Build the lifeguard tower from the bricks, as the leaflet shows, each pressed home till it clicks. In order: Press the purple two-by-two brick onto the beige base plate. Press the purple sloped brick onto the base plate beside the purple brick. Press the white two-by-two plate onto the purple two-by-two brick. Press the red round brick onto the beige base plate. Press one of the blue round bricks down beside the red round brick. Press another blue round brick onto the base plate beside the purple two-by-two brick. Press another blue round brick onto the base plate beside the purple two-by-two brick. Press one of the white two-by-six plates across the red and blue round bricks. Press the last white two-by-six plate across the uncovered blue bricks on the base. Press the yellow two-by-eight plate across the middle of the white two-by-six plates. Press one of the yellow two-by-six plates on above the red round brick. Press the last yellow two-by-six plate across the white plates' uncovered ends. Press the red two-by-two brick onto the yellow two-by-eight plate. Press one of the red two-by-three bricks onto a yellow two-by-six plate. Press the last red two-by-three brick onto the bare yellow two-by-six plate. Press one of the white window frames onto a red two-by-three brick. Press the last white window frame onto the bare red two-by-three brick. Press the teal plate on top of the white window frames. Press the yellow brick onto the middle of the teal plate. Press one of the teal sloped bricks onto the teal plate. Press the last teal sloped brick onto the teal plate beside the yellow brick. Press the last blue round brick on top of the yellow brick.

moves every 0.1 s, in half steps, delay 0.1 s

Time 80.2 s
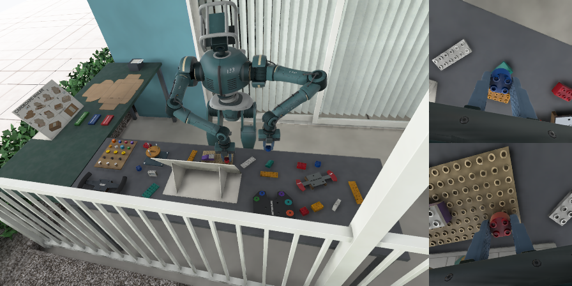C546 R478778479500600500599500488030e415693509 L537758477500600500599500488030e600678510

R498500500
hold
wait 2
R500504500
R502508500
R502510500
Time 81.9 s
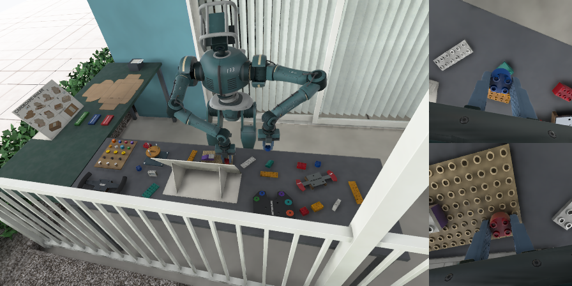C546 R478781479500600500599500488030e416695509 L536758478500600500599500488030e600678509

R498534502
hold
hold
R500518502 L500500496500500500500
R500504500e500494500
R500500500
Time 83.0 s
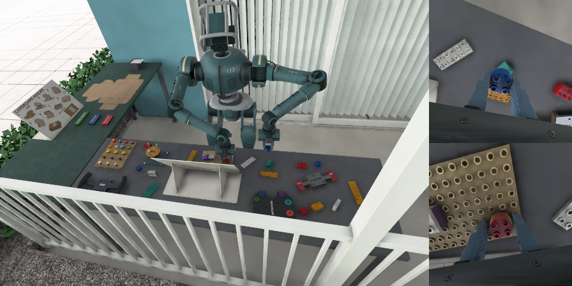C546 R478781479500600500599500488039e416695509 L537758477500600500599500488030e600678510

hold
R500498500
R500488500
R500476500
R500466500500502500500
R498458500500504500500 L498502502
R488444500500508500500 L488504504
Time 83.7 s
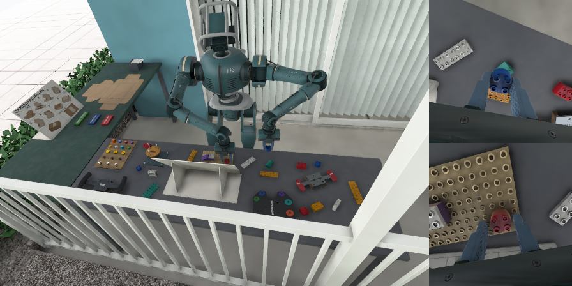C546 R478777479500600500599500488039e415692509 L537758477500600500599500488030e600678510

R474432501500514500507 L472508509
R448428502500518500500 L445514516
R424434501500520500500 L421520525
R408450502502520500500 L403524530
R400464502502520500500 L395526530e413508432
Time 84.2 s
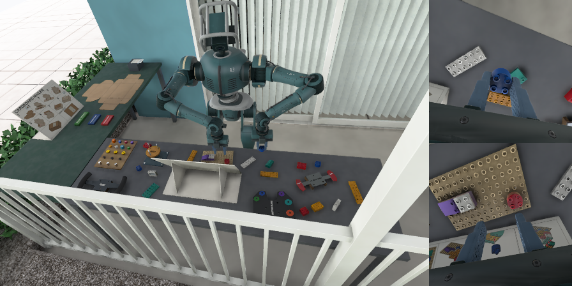C546 R467760479500600499597500475046e403681512 L526761481500600500599500488030e593678502

R394478504500522500500e420476543 L393526532e402508436
R392486504500522500500 L393526532e398516444
R394490502500520502500 L395526532e394522454
R392492504502520502500 L395528532e389528462
R392490502500520500500 L403532530e397526470
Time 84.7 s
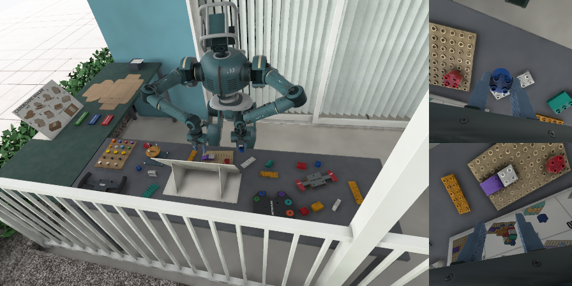C546 R440754480500600499590500457046e382676524 L498768489500600500599500488030e566682486

R390492504500520500500 L415538527
R390494504500520500500 L445538518
R394490502500520500500 L474528507
R394490502500522502500 L494518502
R394492502502522502500e468494549
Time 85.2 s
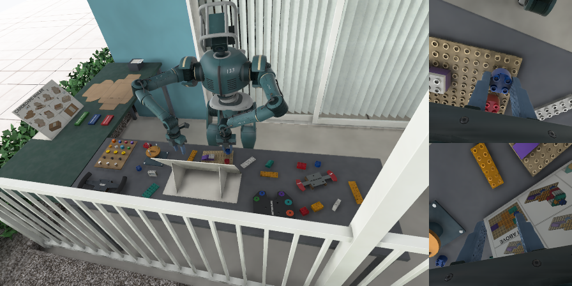C546 R411751481500600499581499441046e367676539 L480777495500600500599500488030e546689481

R392492504502520500500
R394492502500520500500
R392492502500520500500
R390494502500520500500
R394502502500520502500
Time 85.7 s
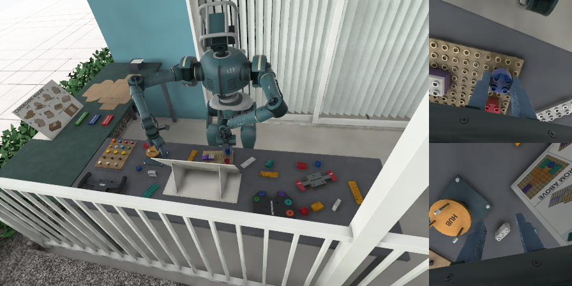C546 R382749482500600500568500426046e359676552 L480778495500600500599500488030e546689482

R392508504500522502500
R396518502500520500500
R398530502500520500500e500510498
R408550500500520502500
R420564501500520502500
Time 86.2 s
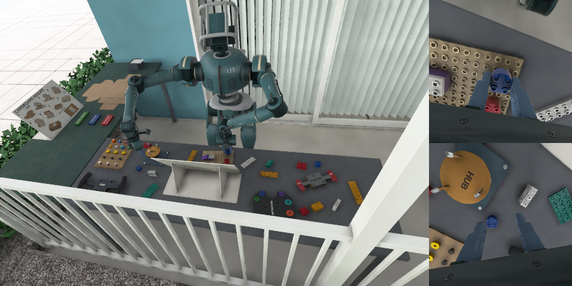C546 R351754483500600500551500414046e358681554 L480778495500600499599500488030e546689482

R444576502500520500500
R464578501498518500500
R484562499498512502500
R494540498500508502500
R500518498
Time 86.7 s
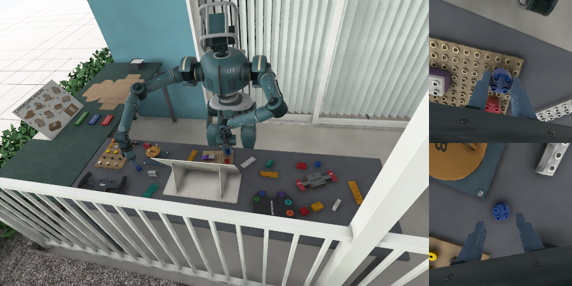C546 R340771483500600500538500408046e360688550 L480778495500600499599500488030e546689482

hold
hold
L498504500
L496508500500500498500
L498508500
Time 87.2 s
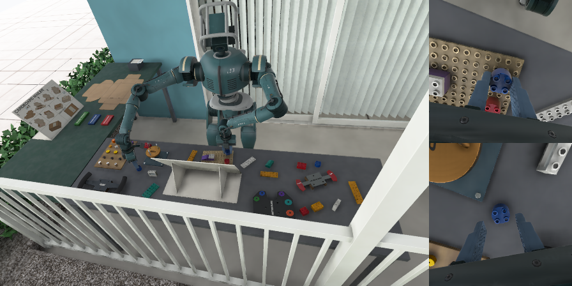C546 R340773483500600500537500407046e360690549 L479778495500600500599500488030e546690482

L498508500
L500508502
L500508502
L500510500
L500514500
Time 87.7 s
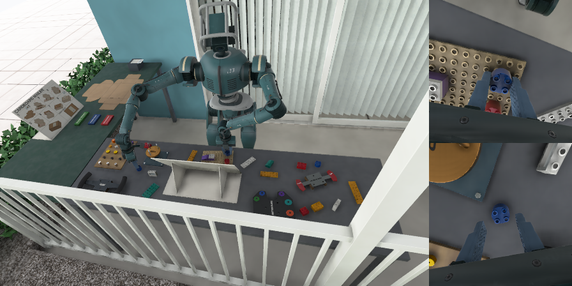C546 R340773483500600500537500407046e360689549 L479780495501600499599499488030e545691482

L500518502
L502520502
L502526502
L502530502
L502534502
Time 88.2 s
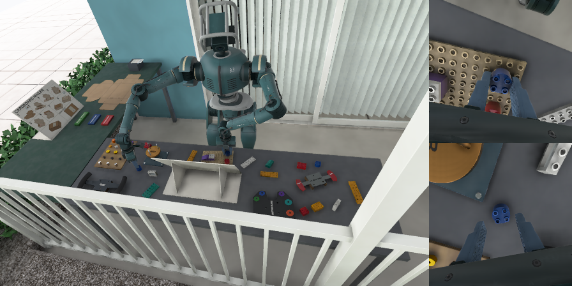C546 R340773483500600500537500407046e360689549 L479781495501600499599499488030e545692482

hold
L502534502
R500502498
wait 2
L500516502
L500504500
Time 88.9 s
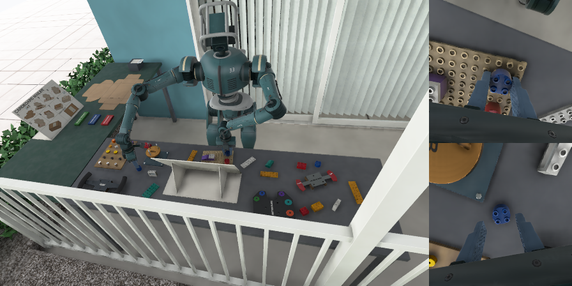C546 R340773483500600500537500407046e360690550 L479781495501600499599499488030e545692482

L500502500
L500502500502500500510
L500502500502500500509
hold
hold
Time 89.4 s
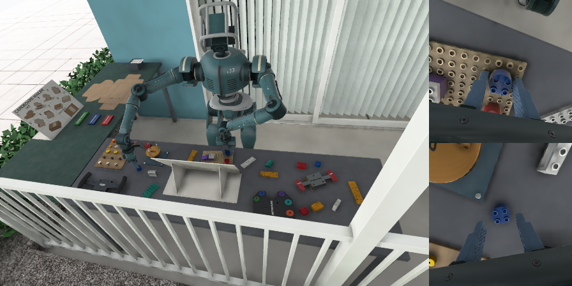C546 R340773483500600500537500407046e360690550 L479781495501600500599499488039e545692482

L498498500
L498486500
L500474500
L504464500e510470498
L510460498
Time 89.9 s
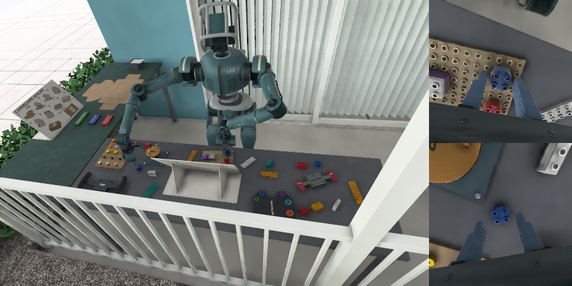C546 R340773483500600500537500407046e360689550 L479778495501600500599499488039e546691482

L536464489500504500500
L567472483500506500507
L593482474500506502500
L603492472500508500500e605478528
L611496470500508500500e604480540
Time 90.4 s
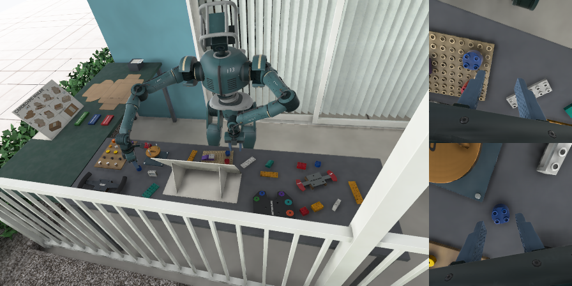C546 R340773483500600500537500407046e360689549 L495770491500600500599500484046e560684484

L609496470500508500500e604484548
L609498472500508500500e600492556
L609494470500508498500
L611498470500508498500
L609498470500508500500e583514575
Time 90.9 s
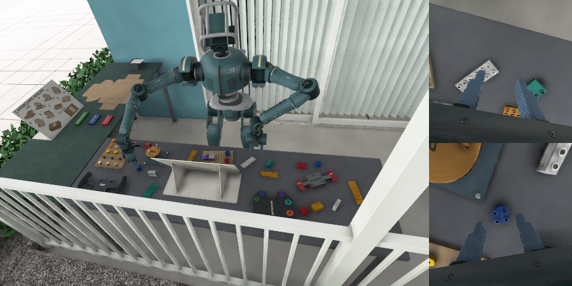C546 R340773483500600500537500407046e360689550 L524769483500600500597500477046e587680497

L611498470500508500500e573516577
L611498470498508498500
L611496468498508498500
L611496470500508498500
L609496470500508500500
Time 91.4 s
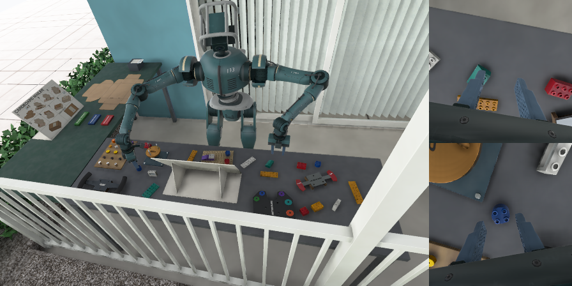C546 R340773483500600500537500407046e360689549 L553768475500600500595500470046e606683517

L607496470500508500500
L609496472500508498500
L611496472498508498500
L609498470498508498500
L607498470500508500500
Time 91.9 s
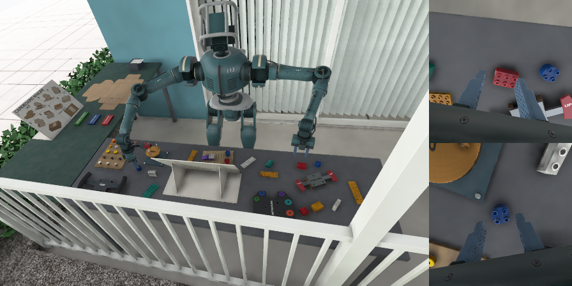C546 R340773483500600500537500407046e360689549 L585767466500600500593500462046e613685531

L601504472500508500500
L589512478498508498500
L559520484498506498500
L528524491
L510516496
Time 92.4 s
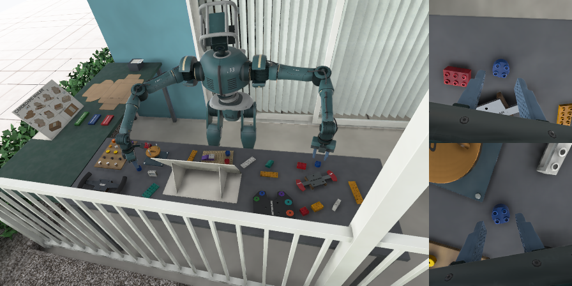C546 R340773483500600500537500407046e360689549 L604770461500600500590500457046e613686531

hold
hold
hold
L498512500500502500500
L494524500
L494540500
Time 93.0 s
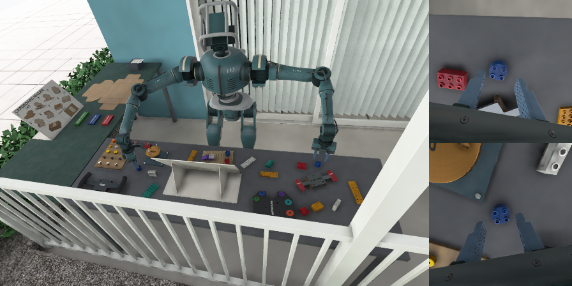C546 R340773483500600500537500407046e360689549 L604773461500600500590500457046e612686530

L494548500500500500489
L496542500
L498528500
L500514500
hold
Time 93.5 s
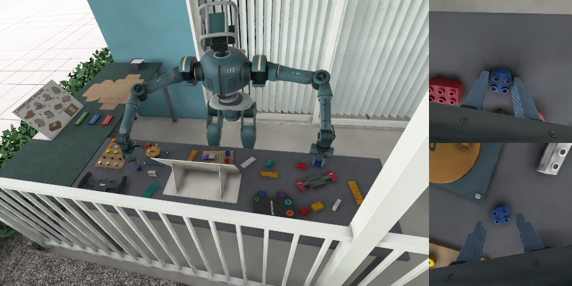C546 R340773483500600500537500407046e360689549 L603782461500600500590500456035e610688525

hold
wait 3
L500500500500500500465
hold
hold
hold
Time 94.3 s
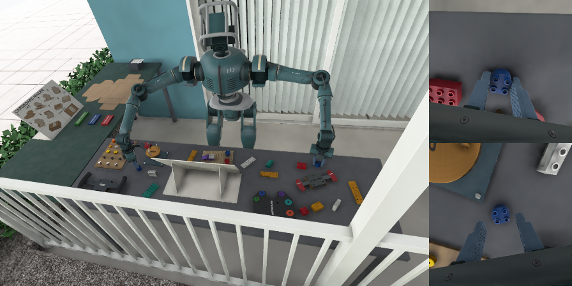C546 R340773483500600500537500407046e360689549 L603783461500600500590500456030e610688525

L500494500
L500484500
L494468502
L484452503500498500500
L460446506502496500500
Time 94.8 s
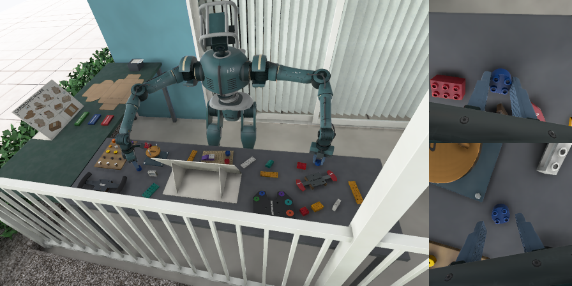C546 R340773483500600500537500407046e360689549 L602778461500600500590500457030e611687527

L428454509502494500500
L403468512500494500500
L393484514500494500500
Re498500500 L389494516502492500500e485492469
L389500516502492500500e480490459
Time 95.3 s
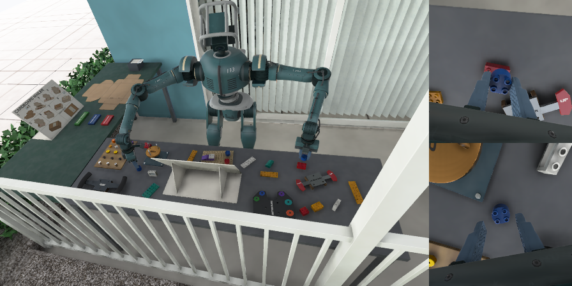C546 R340773483500600500537500407046e360689549 L580769464500600500592500462030e612686528

L389498514500494500500e476490453
L387500518500494502500
L387500518500492502500
L389500516502492502500
L389498514502494500500
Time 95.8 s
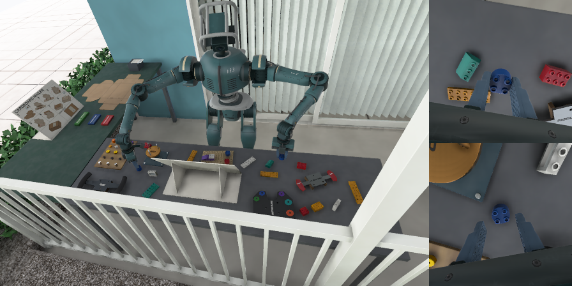C546 R340773483500600500537500407046e360689549 L551769469500600500595499468030e605684515

L389500516500494500500e445494436
L389500516500492502500e437496435
L387498516500492502500e430498437
L389498516500492500500e420502439
L389500516500494500500e414502443
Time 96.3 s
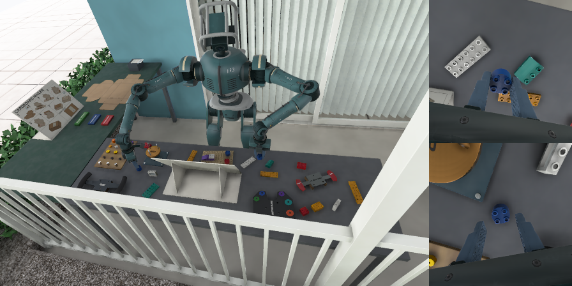C546 R340773483500600500537500407046e360689549 L521768473500600500597500474030e589683498

L391500516502494502500
L389498516502492502500
L389498516500492500500
L389498516500494500500e399504468
L389498514500494502500
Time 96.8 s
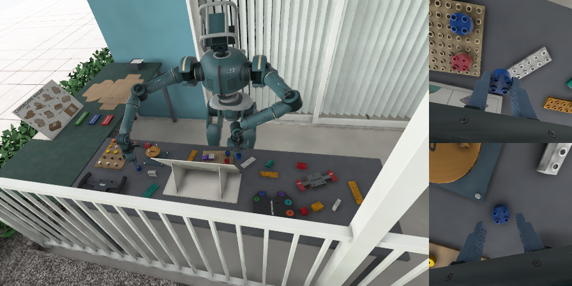C546 R340773483500600500537500407046e360689549 L492768477501600500598499480030e565685485

L389498514500492502500
L395504516500492500500
L405512514500494500500
L426520511
L458524504498498502500
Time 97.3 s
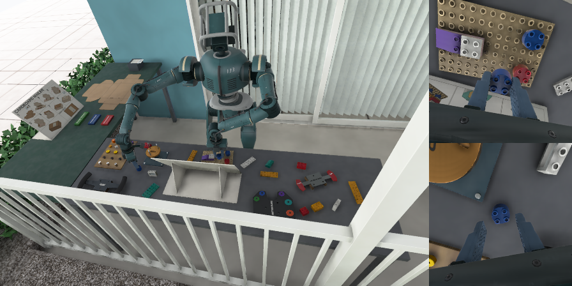C546 R340773483500600500537500407046e360689549 L465770481501600501599499486030e538689481

L484520499498498502500
L496510500
hold
hold
L502508500e496496500
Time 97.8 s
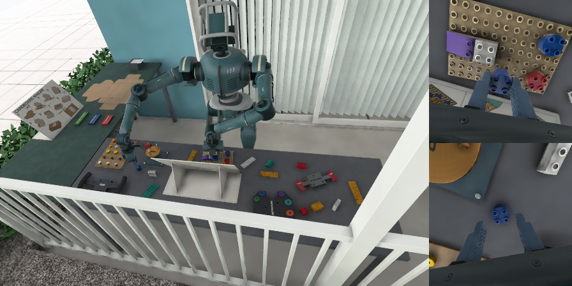C546 R340773483500600500537500407046e360689549 L461773481500600500599500487030e532692482

L500516498498500500500
L500522498
L500526500498500498500
L502524500
L500518500498500500500
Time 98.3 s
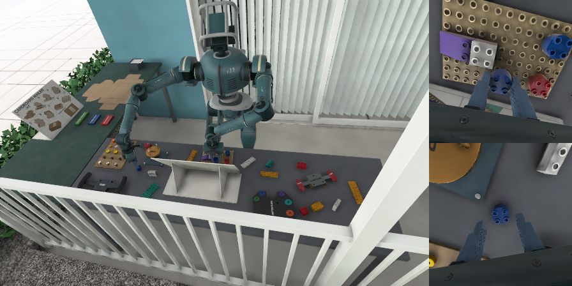C546 R340773483500600500537500407046e360689549 L461778481501600499599499487030e531694482

L500512500
L500508500
L502510500
L502514500
L502518500
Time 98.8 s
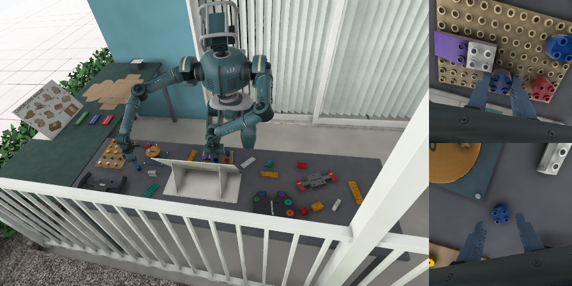C546 R340773483500600500537500407046e360689549 L461780481500600498599500487030e531695483

L502522502
L502524502
L502528502
L504530502
L504532502
hold
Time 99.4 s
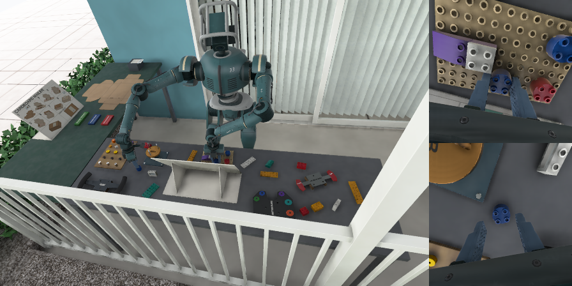C546 R340773483500600500537500407046e360689549 L461781481501600497599499487030e530696483

L504534502
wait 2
R498512496 L502518502
R498522496 L500504500
R498536498 L500500500
R500540500 L500500500502500500510
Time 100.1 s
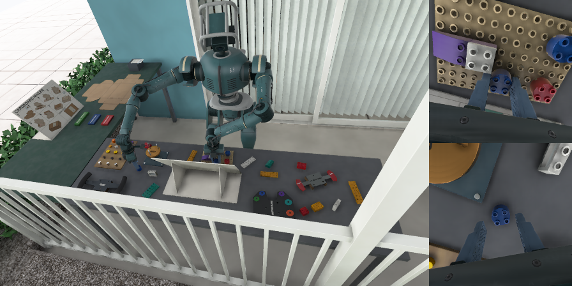C546 R340776483500600500537500407046e361692548 L461781481501600498599499487030e530696483

R500534500 L500500500502500500509
R500524500
R500512500
hold
hold
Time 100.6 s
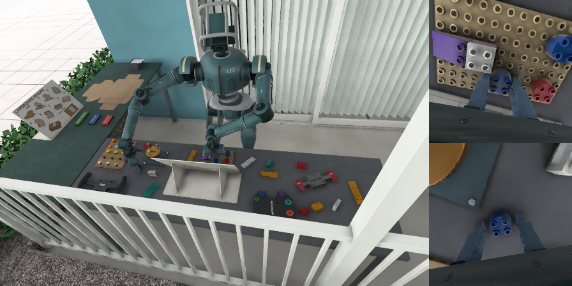C546 R340782483500600500537500407046e362695547 L461781481501600498599499487030e531696483

R500502500500500500460
R500502500500500500460
R500500500500500500460
R500500500500500500467
hold
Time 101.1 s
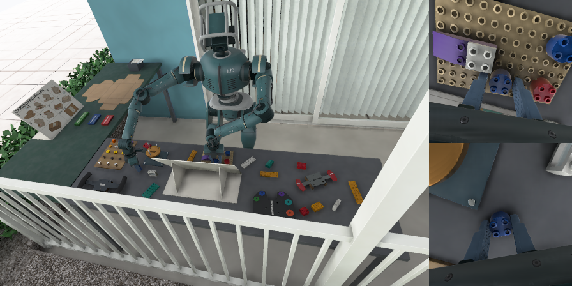C546 R340783483500600500537500407030e362695547 L461781481500600499599499487039e531696483

hold
L500494500
L500480500
L502468500500502500500
L506462500500506500500e508474496
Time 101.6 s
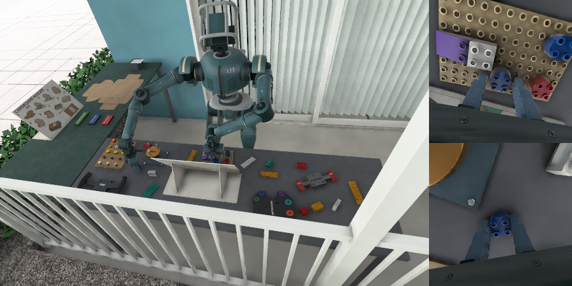C546 R340783483500600500537500407030e362695547 L461777481500600499599499487039e531694482

R500494500 L522464497502512500500e524472495
R500484500 L550466492502522500500e552470494
R500466502500502500500 L577472487502532500507e576470495
R502444500500504500500e487470518 L593480486500536500500
R506424502500508500500 L599488486500538500500
